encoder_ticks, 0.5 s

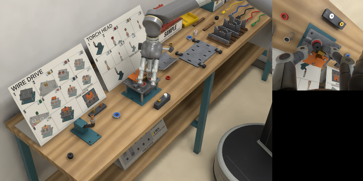R joints 30 51 2 70 -13 68 -101, 676 -309 991, 7 8 -99, 64 76 10, 29, tips 0 -27 176, 30 125 157, 0 25 178, -30 124 157. Torso joints 838. Base. Camera 1447 955 2221, -35 -65 -68, -88 48 0
2387,2630,2065,2845,1900,2817,904,29,0,-27,176,30,125,157,0,25,178,-30,124,157,838,0,0,2048

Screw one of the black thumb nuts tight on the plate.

2437,2691,2181,2746,1725,2951,294,29,0,-27,176,30,125,157,0,25,178,-30,124,157,839,0,0,2048
